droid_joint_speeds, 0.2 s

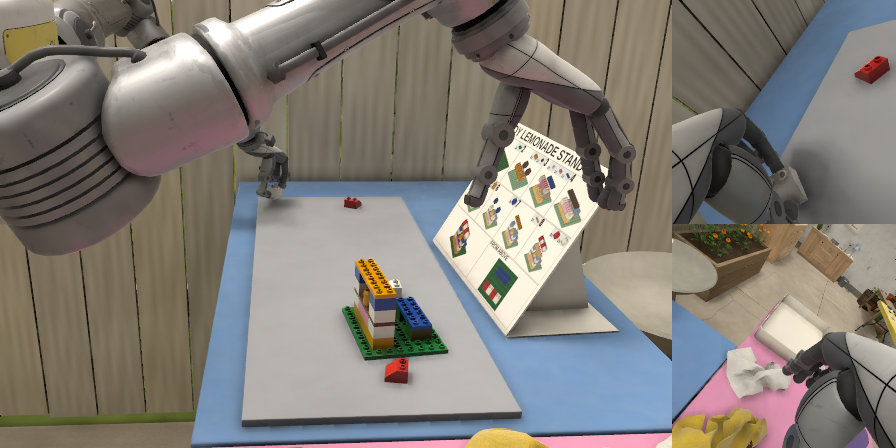R joints 61 72 -30 82 -108 81 -161, 689 -397 353, 0 0 -100, 100 0 0, 104, tips 9 -10 133, 25 112 135, 7 113 135, -11 113 131. L joints 24 101 -73 120 22 -53 125, 441 613 35, 1 0 -100, -59 -81 0, 14, tips 16 -29 123, 18 -70 123, 7 -48 74, -11 -43 66. Torso joints 701. Base. Camera 447 -998 538, 8 94 -34, 100 -8 2

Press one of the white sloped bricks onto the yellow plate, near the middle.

[0.00, 0.00, 0.00, 0.00, 0.00, 0.00, 0.00, 0.00, 0.000, 0.000, 0.000, 0.000, 0.000, 0.000, 0.000, 0.000, 0.000, 0.000, 0.000, 0.000, 0.20, -0.09, 0.14, 0.46, 0.15, -0.45, -0.24, 1.00, 0.000, 0.000, 0.000, 0.000, 0.000, 0.000, 0.000, 0.000, -0.009, 0.000, -0.003, -0.010, 0.000, 0.000, 0.000, 0.00]
